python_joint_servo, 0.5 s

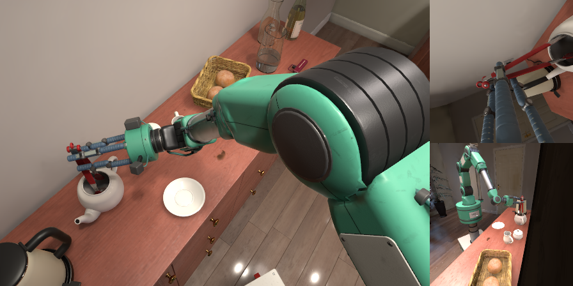R joints -4 2 58 88 102 71 -83, 691 327 273, 27 95 -16, 37 -26 -89, 39. Torso joints 159. Camera 210 218 930, 47 -30 -83, -46 -89 6
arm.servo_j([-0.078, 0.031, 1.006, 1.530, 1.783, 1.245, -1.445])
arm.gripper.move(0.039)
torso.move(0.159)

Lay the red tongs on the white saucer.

arm.servo_j([-0.069, -0.101, 0.910, 1.602, 1.679, 1.188, -1.268])
arm.gripper.move(0.015)
